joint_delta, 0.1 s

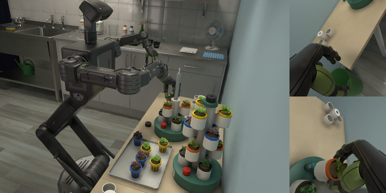R joints 94 14 -94 101 61 -61 32, 473 87 191, 23 -13 -96, 50 86 0, 46, tips 15 14 125, 24 75 126, 7 75 125, -10 43 56, -22 42 51. L joints 106 128 -89 108 113 -82 -50, 204 538 212, 0 0 -100, -86 50 0, 62, tips 15 -9 125, 24 -85 125, 6 -85 125, -10 -40 66, -21 -39 59. Torso joints 382. Base. Camera 649 -1027 734, -26 86 -44, 95 32 6

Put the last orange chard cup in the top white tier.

R499500500500500500500486t500501500i500499500r500500500l501500500 L500500500500500500500501t500501500i500499500m500500500r500500500l500500500 B500500500
